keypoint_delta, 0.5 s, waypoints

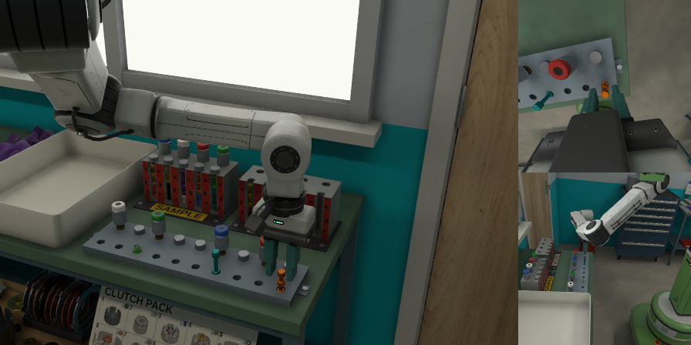R 50 575 807, 0 100 0, 93 0 -37, 27. Base. Camera 1434, 1 44 90, 100 -2 0

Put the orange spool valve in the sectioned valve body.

R501502500515500493483500506 B500500500
